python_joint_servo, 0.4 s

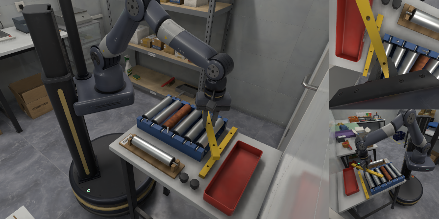R joints 62 51 57 0 72 51, 331 -509 917, 0 -1 -100, -92 39 0, 21. Torso joints 460. Base. Camera -48 -989 1430, 31 73 -61, 93 -38 1
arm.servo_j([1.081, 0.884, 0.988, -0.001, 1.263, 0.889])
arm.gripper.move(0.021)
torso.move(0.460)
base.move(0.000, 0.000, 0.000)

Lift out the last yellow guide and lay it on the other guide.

arm.servo_j([1.042, 1.041, 0.745, -0.003, 1.347, 1.405])
arm.gripper.move(0.000)
